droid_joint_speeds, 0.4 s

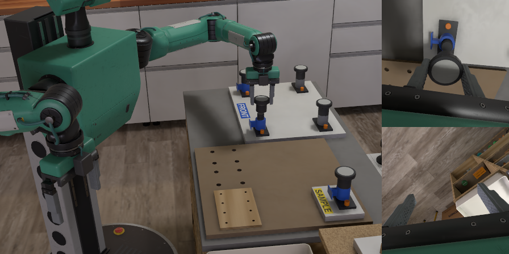R joints 7 110 8 109 114 -97 21, 424 -511 331, 0 0 -100, 0 100 0, 110. L joints 72 75 -68 117 -91 97 158, 480 400 147, 0 -1 -100, 90 44 -1, 55. Torso joints 543. Base. Camera 1037 -1128 942, -42 77 -48, 89 46 -5

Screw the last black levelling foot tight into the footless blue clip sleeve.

[0.00, 0.00, 0.00, 0.00, 0.00, 0.00, 0.00, 0.00, -0.08, 0.11, -0.02, 0.01, -0.03, -0.10, 0.10, 0.60, 0.000, 0.000, 0.000, 0.000]
